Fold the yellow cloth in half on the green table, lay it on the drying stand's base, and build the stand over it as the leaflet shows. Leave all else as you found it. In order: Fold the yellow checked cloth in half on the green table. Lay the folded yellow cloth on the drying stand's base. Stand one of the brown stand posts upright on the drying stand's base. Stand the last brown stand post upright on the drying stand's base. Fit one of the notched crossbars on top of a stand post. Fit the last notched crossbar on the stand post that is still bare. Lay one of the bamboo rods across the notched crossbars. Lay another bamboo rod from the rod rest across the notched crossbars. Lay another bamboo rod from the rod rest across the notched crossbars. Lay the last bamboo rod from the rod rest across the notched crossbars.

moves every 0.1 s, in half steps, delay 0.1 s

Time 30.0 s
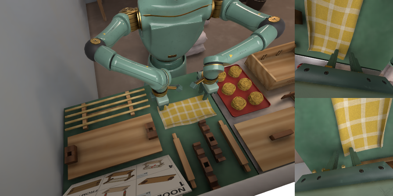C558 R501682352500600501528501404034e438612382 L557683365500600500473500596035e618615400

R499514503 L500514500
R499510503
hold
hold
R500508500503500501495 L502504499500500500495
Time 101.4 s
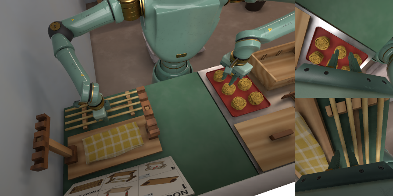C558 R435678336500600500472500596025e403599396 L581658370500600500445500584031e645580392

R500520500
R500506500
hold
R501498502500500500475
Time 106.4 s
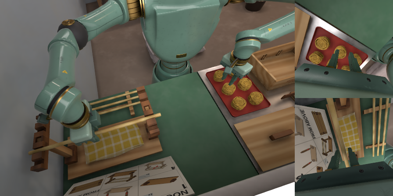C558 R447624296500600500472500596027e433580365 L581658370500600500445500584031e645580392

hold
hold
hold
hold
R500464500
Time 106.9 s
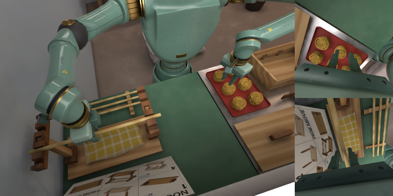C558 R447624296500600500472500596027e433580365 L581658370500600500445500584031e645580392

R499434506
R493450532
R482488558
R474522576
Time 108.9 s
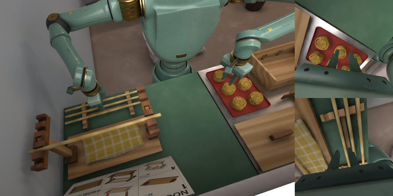C558 R433663345500600500472500596027e398596407 L581658370500600500445500584031e645580392

R500526500
R500552500
R500560500
R500556500
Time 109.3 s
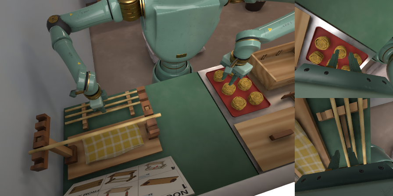C558 R433673345500600501472499596027e399598405 L581658370500600500445500584031e645580392

R500546500
R501538502
R501522502
hold
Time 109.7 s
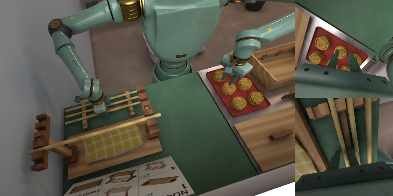C558 R433681345500600501472500596027e400600403 L581658370500600500445500584031e645580392

hold
R498498501500500500473
hold
hold
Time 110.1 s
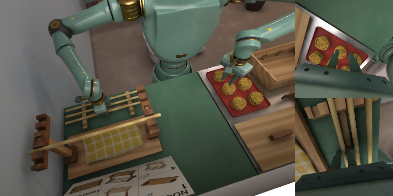C558 R432681345500600500472500596011e400599403 L581658370500600500445500584031e645580392

hold
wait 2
R500454500
R501410497
R501392494
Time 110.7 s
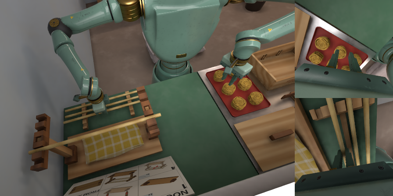C558 R432671345500600500472500596011e399598405 L581658370500600500445500584031e645580392

R503394491500500500500
R506394484e500476493
R506394484
R506394484
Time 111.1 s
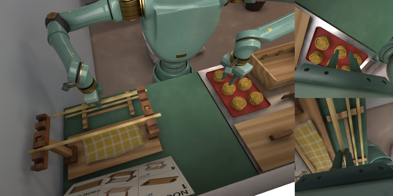C558 R433649342500600500472501596011e399593405 L581658370500600500445500584031e645579392

R506396484
R508394483
R506396481
R510406472
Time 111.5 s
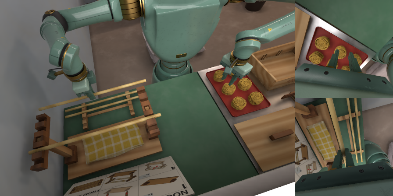C558 R435627338500600500472500596011e401588400 L581658370500600500445500584031e645579392

R513422459
R520448438
R526474417
R528488403
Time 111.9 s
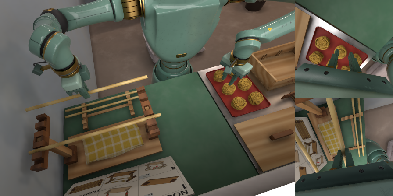C558 R439615325501600501472499596011e410581386 L581658370500600500445500584031e645579392

R527492409
R518496442
hold
hold
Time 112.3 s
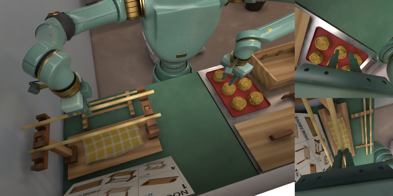C558 R443614312500600500472500596011e419579377 L581658370500600500445500584031e645579392

hold
hold
hold
R501506502
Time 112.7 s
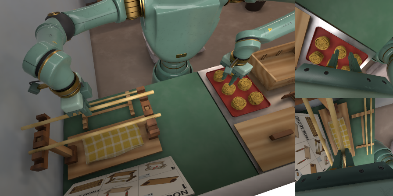C558 R442614312500600500472500596011e418579377 L581658370500600500445500584031e645579392

R501514502
R501520502
R501524502
R501524502
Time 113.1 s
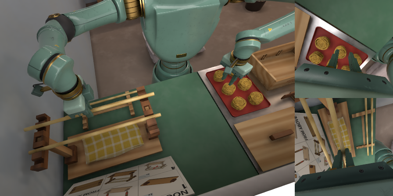C558 R443618312500600500472500596011e417581377 L581658370500600500445500584031e645579392

R499526503
R499524503
R500520500
R500512500
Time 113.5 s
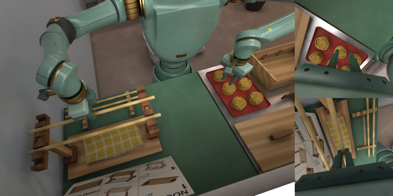C558 R443623312500600500472500596011e417584377 L581658370500600500445500584031e645579392

hold
hold
hold
R501498502500500500516
hold
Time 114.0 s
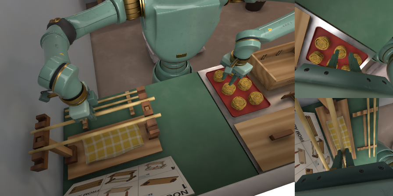C558 R443624312500600500472500596015e416585377 L581658370500600500445500584031e645579392

hold
hold
hold
hold
R498462501
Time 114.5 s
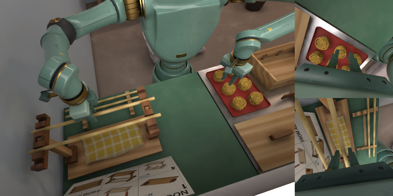C558 R443624312500600500472500596027e417585377 L581658370500600500445500584031e645579392

R497432507
R490454536497500507500
R481500564497500514500
R474536579496500515500
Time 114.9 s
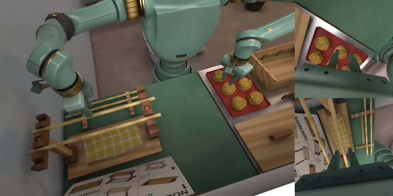C558 R441616317497600499472500596027e413581382 L581658370500600500445500584031e645579392

R475556580496500515500
R477570576496500515500
R478578571497500514500
R479584565499500513500
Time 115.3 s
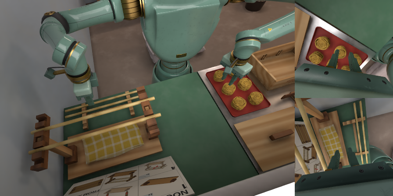C558 R436629333485599495472501596027e403589396 L581658370500600500445500584031e645579392

R481588561498500511500
R484588557498500511500
R484588555498500511500
R486592551497500509500
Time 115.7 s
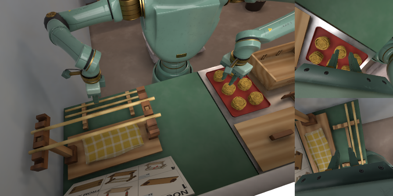C558 R432648346476597493472500596027e398594406 L581658370500600500445500584031e645579392

R487586545497500507500
R493552529
R498516511
R499500503500500500500
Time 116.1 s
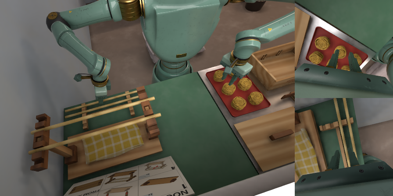C558 R430662354472596492472500596027e397596410 L581658370500600500445500584031e645579392

hold
R500504500
R500528500
R501552502
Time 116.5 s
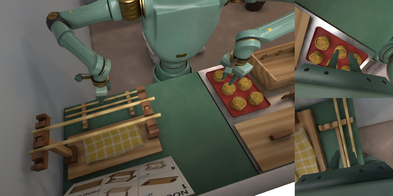C558 R430665354472596492472500596027e397596409 L581658370500600500445500584031e645579392

R499558503
R501556502
R500548500
R501538502e504502485
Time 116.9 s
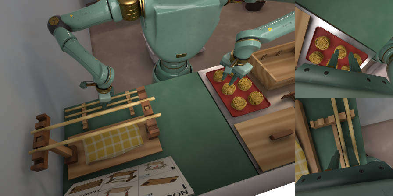C558 R429677354472596492472500596027e398599406 L581658370500600500445500584031e645579392

R501520502
R500504500
hold
R500498500500498500473
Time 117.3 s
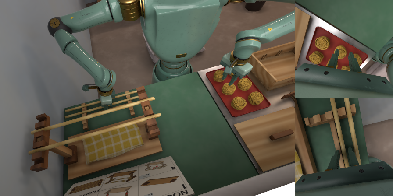C558 R430680354472596492472500596027e399599405 L581658370500600500445500584031e645579392

hold
hold
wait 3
R500452500
R501406497
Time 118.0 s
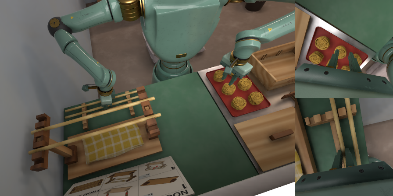C558 R430679354472596492471500596011e398598407 L581658370500600500445500584031e645580392

R504390488500502500500
R506392477
R509394467
R511392466
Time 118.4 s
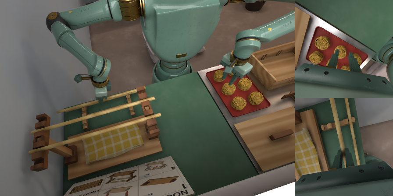C558 R431656350472596491472501596011e398594407 L581658370500600500445500584031e645579392

R511392466
R511392466
R511394463
R513398462e521456456
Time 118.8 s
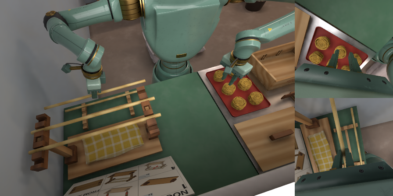C558 R433633342472596491472500596011e401589399 L581658370500600500445500584031e645579392

R515410455e530442455 Le500500500
R518426444e536438453
R522454422e545446445
R526476404e557458432
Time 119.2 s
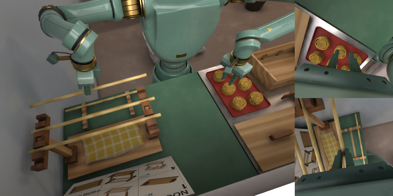C558 R436616331472596492472500596011e409577388 L581658370500600500445500584031e645579392

R529490398498500501500
R531498396
R531500394
R531500394
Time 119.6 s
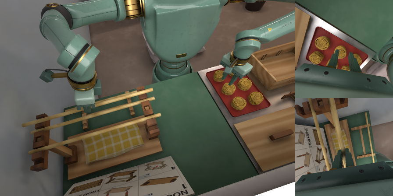C558 R443613309472596493472499596011e426573372 L581658370500600500445500584031e645579392

R530498399
R529498405
R520500438
R507502475
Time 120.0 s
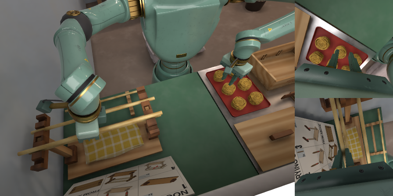C558 R449613288472596492472499596011e447573360 L581658370500600500445500584031e645579392

hold
hold
hold
hold
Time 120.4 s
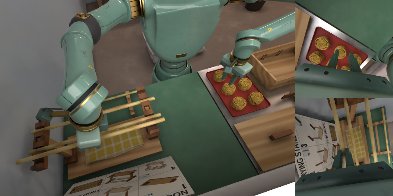C558 R449613287472596491472501596011e447573360 L581658370500600500445500584031e645579392

R501500502
hold
R500500500
hold
hold
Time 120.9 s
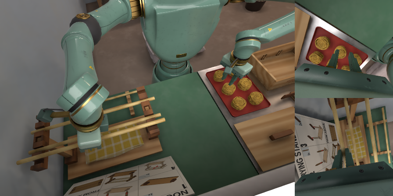C558 R449613286472596491472500596011e448573360 L581658370500600500445500584031e645579392

hold
R501506504
R501512504
R499518503
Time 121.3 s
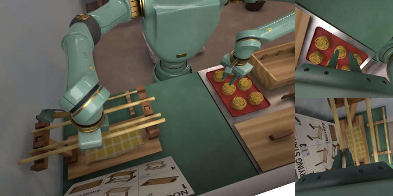C558 R449615287472595491472500596011e446574360 L581658370500600500445500584031e645579392

R501522502
R501526502
R501526502
R499524503
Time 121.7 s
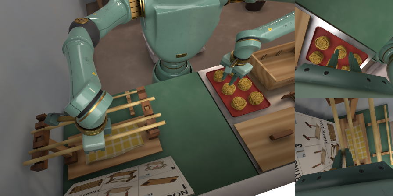C558 R450620287472595491472500596011e445577360 L581658370500600500445500584031e645579392

R498520501
R500512500
hold
hold
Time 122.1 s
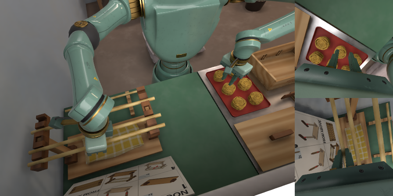C558 R450623287472596491472500596011e444579360 L581658370500600500445500584031e645579392

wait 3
R499498503
hold
R498498501
hold
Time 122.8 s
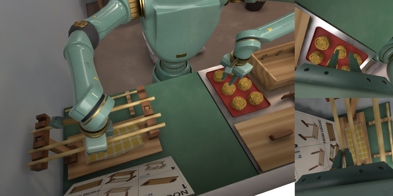C558 R449623287472596491472500596011e444579360 L581658370500600500445500584031e645579392

hold
R501498502500500500516
hold
hold
hold
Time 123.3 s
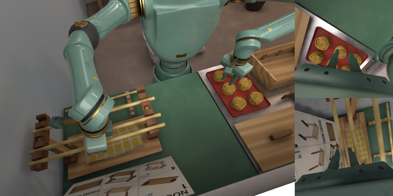C558 R450623287472596491472500596027e444579360 L581658370500600500445500584031e645579392

hold
hold
R498462504
R496428512
R490428538502500496500
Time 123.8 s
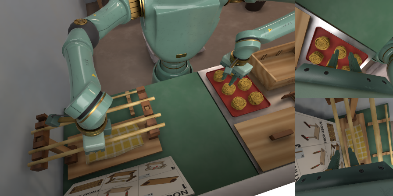C558 R449616288472596491472500596027e444574361 L581658370500600500445500584031e645579392

R480450567503500493500
R472474587503500491500
R469494599504500488500
R470512601504500488500
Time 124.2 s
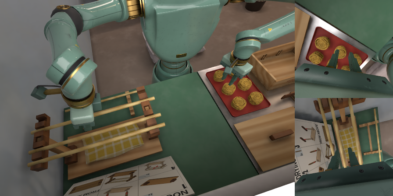C558 R444609305478597493471501596027e426571372 L581658370500600500445500584031e645579392

R471524600505500489507
R472538597505502489500
R472550594505502489500
R475560587505500489500
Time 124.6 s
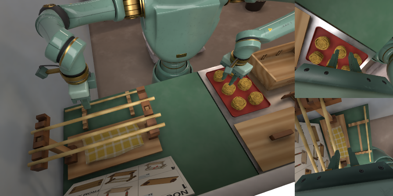C558 R438617325486599495472501596027e409579388 L581658370500600500445500584031e645579392

R477568584505500489500
R478574578506500491500
R478578574504500492500
R480582570504500492500
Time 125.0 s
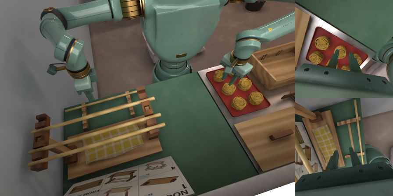C558 R433633342492600497472501596034e400589403 L581658370500600500445500584031e645579392

R482584568503500493500
R482586566503500493500
R481586561503500493500
R484588557503500493500
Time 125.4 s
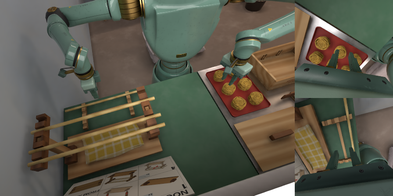C558 R429652355497600499472500596034e395595418 L581658370500600500445500584031e645579392

R486582553503500493500e495518557
R491550533e499512537
R496516512e502508513
hold
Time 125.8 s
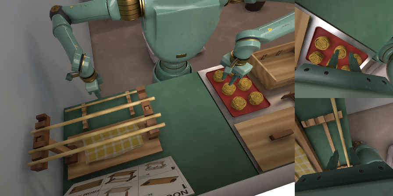C558 R427663363500600500472500596034e395598426 L581658370500600500445500584031e645579392

hold
R500528500
R501554497
R501560497
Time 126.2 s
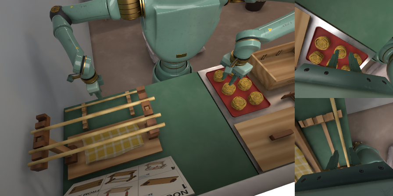C558 R427669362500600501472499596034e395598424 L581658370500600500445500584031e645579392

R502556499
R500548500
R501536502
R501520502
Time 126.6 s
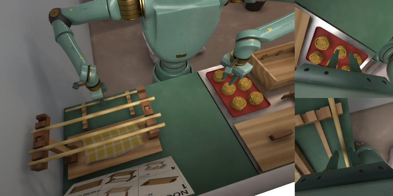C558 R427680362500600501472499596034e395598420 L581658370500600500445500584031e645579392

hold
hold
R500498500499500498466
hold
